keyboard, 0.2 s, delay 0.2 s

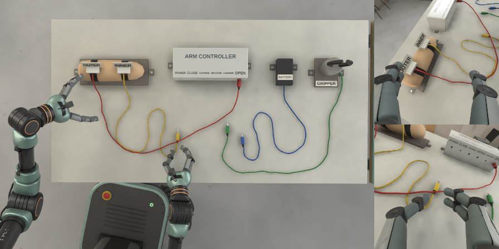R -43 1488 -117, -5 57 82, 92 -29 25, 27, tips 0 -23 146, 12 22 146, -12 22 146. L -350 1368 74, 60 73 34, 32 17 -93, 126, tips 0 75 145, 12 -74 147, -12 -74 147. Base. Camera 1538, -1 100 -1, 100 1 0

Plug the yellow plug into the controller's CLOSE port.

R> f1 w17
